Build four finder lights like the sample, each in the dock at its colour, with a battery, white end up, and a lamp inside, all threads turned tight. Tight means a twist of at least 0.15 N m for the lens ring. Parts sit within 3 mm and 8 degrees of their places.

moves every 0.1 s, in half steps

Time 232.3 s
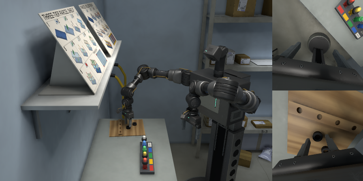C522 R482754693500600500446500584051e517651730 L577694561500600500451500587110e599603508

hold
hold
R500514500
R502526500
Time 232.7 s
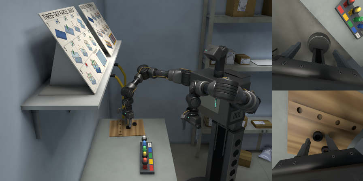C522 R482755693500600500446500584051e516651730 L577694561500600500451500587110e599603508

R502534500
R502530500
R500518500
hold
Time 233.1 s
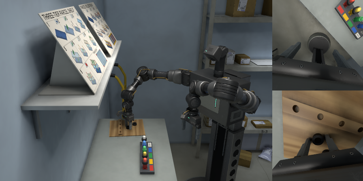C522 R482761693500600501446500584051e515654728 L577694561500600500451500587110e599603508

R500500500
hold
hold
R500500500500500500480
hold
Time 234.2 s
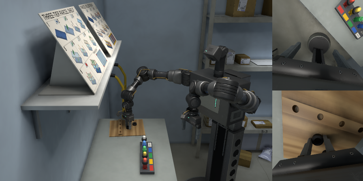C522 R482760693500600500446500584037e515654728 L577694561500600500451500587110e599603508

R502458490500492500500
R509446471500480500500
R516442448500470500500
R521448429500464500500
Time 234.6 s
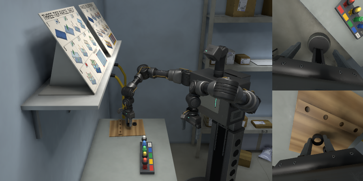C522 R484751688500600500437500577037e516649729 L577694561500600500451500587110e599603508

R523456417500458498500
R526464413500458498500e473474450
R526470411500458498500
R527470407500458500500
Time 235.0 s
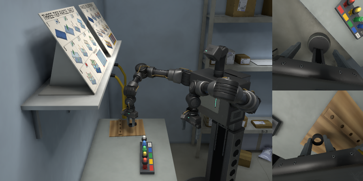C522 R488743671500600500417500556037e511645719 L577694561500600500451500587110e599602508

R527470409500458500500
R527470409498458500500
R529470410500458498500
R527470407500458500500
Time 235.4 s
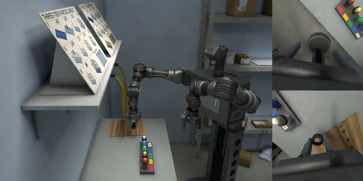C522 R493738656500600500406500534037e506641706 L577694561500600500451500587110e599602508

R527474407500458500500e483476418
R527482407498458500500e487480416
R527488405500458500500
R527492407500458500500
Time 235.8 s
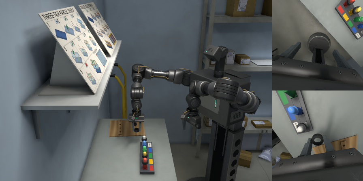C522 R499734638500600500400500506037e503638690 L577694561500600500451500587110e600603508

R527492405500458500500
R527494405498458500500
R528492403498458500500
R529494406500458500500
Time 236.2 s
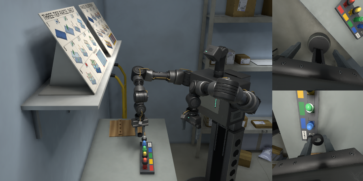C522 R504732619500600500403500477037e503637671 L577694561500600500451500587110e600603508

R529496408500460500500
R527502407500460500500
R523508421498466500500e518498422
R516514446498476500500
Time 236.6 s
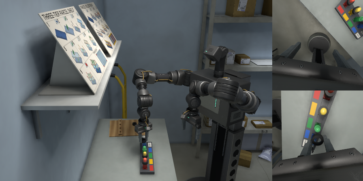C522 R510732599500600500414500449037e506636653 L577694561500600500451500587110e599603508

R509514471500486500500
hold
R500502498
hold
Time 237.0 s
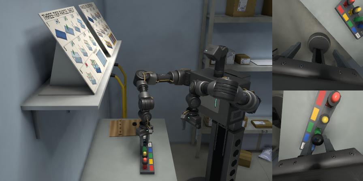C522 R511734595500600500418500443037e507637649 L577694561500600500451500587110e599602508

hold
R500516502
R499534504
R499548504
R500548500
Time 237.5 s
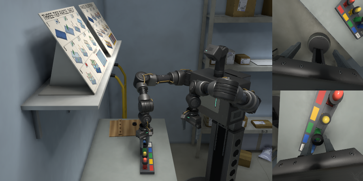C522 R511740595500600501418501443037e507641649 L577694561500600500451500587110e599602508

R500540500
R500530500
R500518500
hold
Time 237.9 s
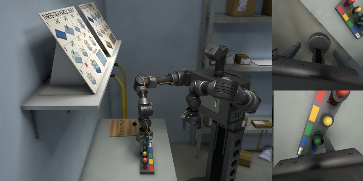C522 R511746595500600501418500443037e507645647 L577694561500600500451500587110e599602508

hold
hold
R500506500500546500500
R500506500500592500500
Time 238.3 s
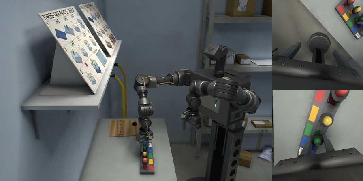C522 R511746595500600500413500451037e507646648 L577694561500600500451500587110e599602508

R500506502500620500500
R500506502500622500500
R500506500500624500500
R500506500500626500500e499522506
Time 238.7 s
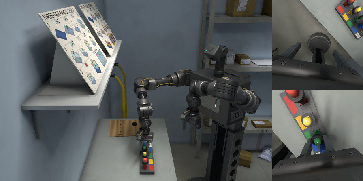C522 R511746595500600500404500529037e507652650 L577694561500600500451500587110e599602508

R500506500500626500500e500508502
R500506500500624500500
R500506500500624500500e500502500
R500506500500624500500
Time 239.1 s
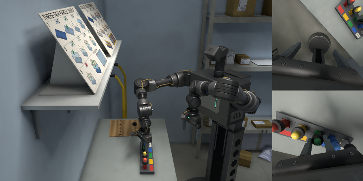C522 R511746595500600500458500591037e507653650 L577694561500600500451500587110e599603508

R500506500500624500500e500502500
R500504502500626500500e499502504
R500504502500626500500e500496502
R500504502500626500500e500498502
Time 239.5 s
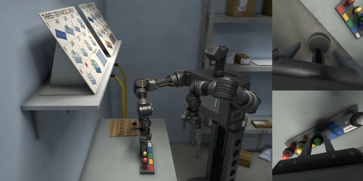C522 R511746595500600500529500596037e506653651 L577694561500600500451500587110e599602508

R500504500500624500500
R500504500500622500500e500504500
R500502500500622500500e500502500
R500502500500624500500e500494498
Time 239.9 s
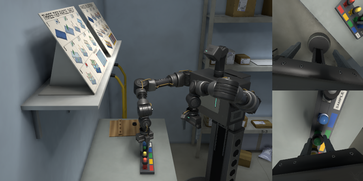C522 R511746595500600500594500533037e506653651 L577694561500600500451500587110e599603508

R500502502500624500500
R500502502500626500500e500496500
R500502502500624500500
R500502500500616500500e500508498
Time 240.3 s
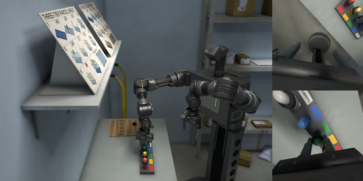C522 R511746595500600500588500452037e506653651 L577694561500600500451500587110e599602508

R500500502500578500500
hold
hold
hold
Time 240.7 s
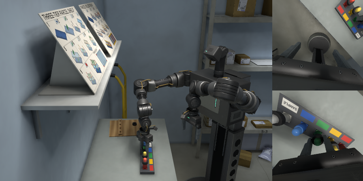C522 R511746595500600499566500425037e506654652 L577694561500600500451500587110e600603508

R500500500502500500510
hold
hold
R500500500
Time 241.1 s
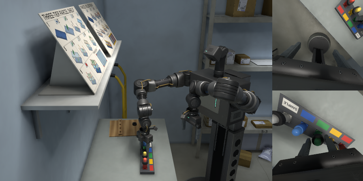C522 R511746595500600500566500425047e506654651 L577694561500600500451500587110e599603508

R500500500500492500500
R500500500500454500500
R500500500500410500500
R500500500500384500500e501474492
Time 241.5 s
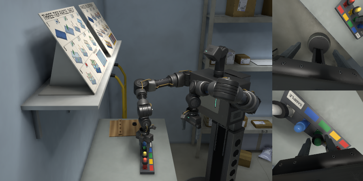C522 R511746595500600500585500447047e507653651 L577694561500600500451500587110e599603508

R500498500500378500500
R500498500500378500500
R500500500500378500500e502474490
R500500500500378500500
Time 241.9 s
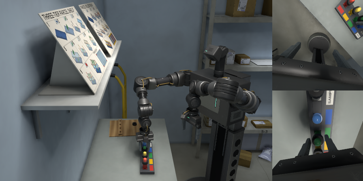C522 R511746595500600500596500527047e507648649 L577694561500600500451500587110e599602508

R500498500500378500500
R502500500500378500500e507470485
R500500500500378500500
R500500500500376500500
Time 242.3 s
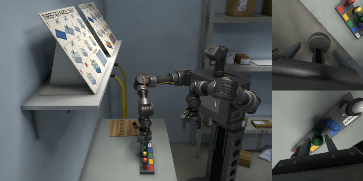C522 R511746595500600500545500589047e508642646 L577694561500600500451500587110e599603508

R500498500500376500500
R500498500500378500500e503486494
R500498500500378500500
R502500500500378500500e500498500
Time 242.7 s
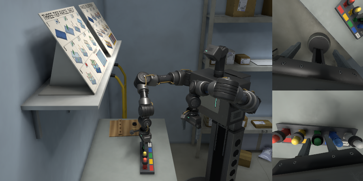C522 R511746595500600500463500593047e509639644 L577694561500600500451500587110e599602508

R500500500500378500500
R500500500500378500500e500502500
R500498500500378500500e500502500
R500500500500378500500e500502500
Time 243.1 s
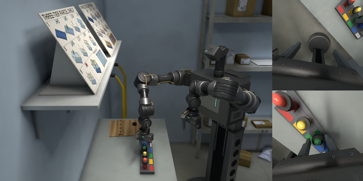C522 R511746595500600500411500545047e509639644 L577694561500600500451500587110e599603508

R500500500500378500500e500498500
R500500500500376500500e500500500
R500500500500378500500e497506506
R500500500500378500500
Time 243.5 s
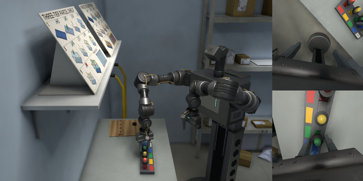C522 R511746595500600500411500455047e509639644 L577694561500600500451500587110e599603508

R500498500500376500500e500500500
R500498500500378500500
R500500500500386500500
R500500500500424500500
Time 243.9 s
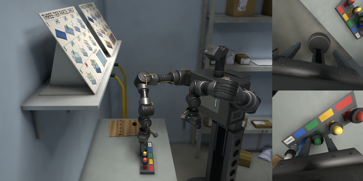C522 R511746595500600500473500404047e510637643 L577694561500600500451500587110e599602508

R502500500500468500500
hold
hold
hold
R500500500500500500484
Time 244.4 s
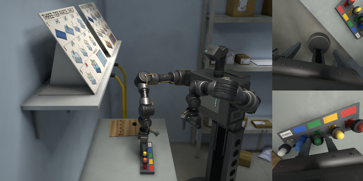C522 R511746595500600500486500401047e510636643 L577694561500600500451500587110e599602508

hold
hold
hold
hold
hold
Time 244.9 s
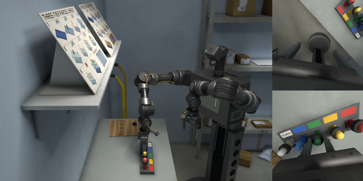C522 R511746595500600500487500401037e510636643 L577694561500600500451500587110e599602508

R500500500500524500500
R500500500500570500500
R500500500500606500500
R500500500500620500500
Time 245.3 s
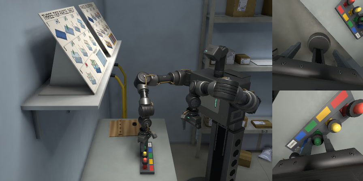C522 R511746595500600500440500420037e509639644 L577694561500600500451500587110e599602508

R500500500500620500500
R500500500500620500500
R500500500500622500500
R500500500500624500500
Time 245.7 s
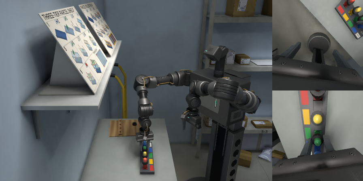C522 R511746595500600501401500490037e507645647 L577694561500600500451500587110e599602508

R500500500500622502500
R500500500500622502500
R500500500500624502500e498524512
R500500500500622500500
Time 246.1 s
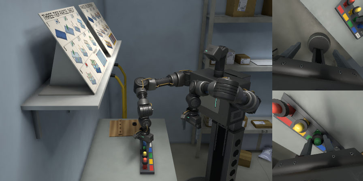C522 R511746595500600500419500559037e507651650 L577694561500600500451500587110e599602508

R500500500500622500500e499516506
R500500500500622500500e500504502
R500500500500622500500
R500500500500622500500e500498502
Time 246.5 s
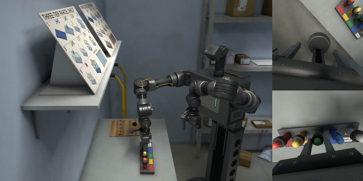C522 R511746595501600500499500600037e506653651 L577694561500600500451500587110e599602508

R500502502500622500500
R500500500502622500500e501494494
R500500502502624500500e501498496
R500500500502622500500e501498494
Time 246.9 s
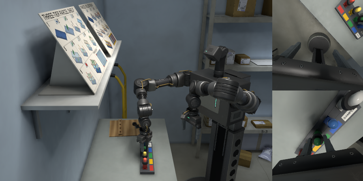C522 R511746595500600500566500575037e506653651 L577694561500600500451500587110e599603508

R500500502500622500500e500498502
R500500502500624500500
R500500502500624500500e500498500
R500502502500622500500
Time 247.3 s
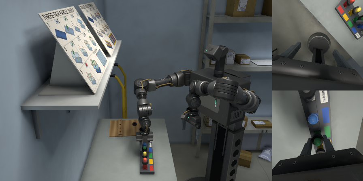C522 R511746595500600499600500491037e506654651 L577694561500600500451500587110e599602508

R500500500502622500500e501492492
R500500500502622500500
R500500500500598500500e500504498
R500500502500554500500
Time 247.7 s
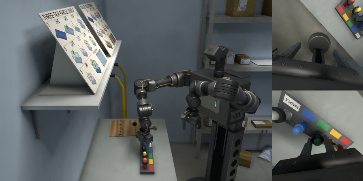C522 R511746595500600500572500430037e506654651 L577694561500600500451500587110e599602508

hold
R500500500500502500500
hold
R500500500500500500510
hold
